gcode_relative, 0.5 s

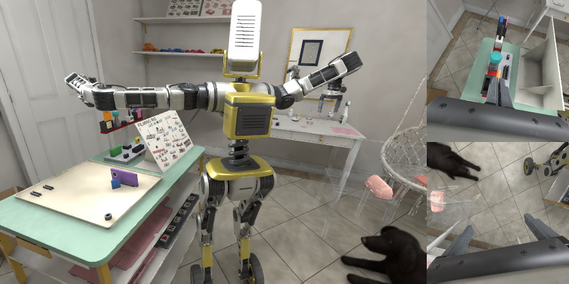R 192 -649 338, 0 0 -100, 0 100 0, 110. L 383 625 314, 58 -33 -74, -50 -87 0, 3. Base. Camera -748 322 560, 90 -24 -37, -25 -97 4

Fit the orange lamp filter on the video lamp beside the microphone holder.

T2 G91 G1 X0.0 Y-0.1 Z-11.9 A0.0 B0.0 C0.0 S0.0
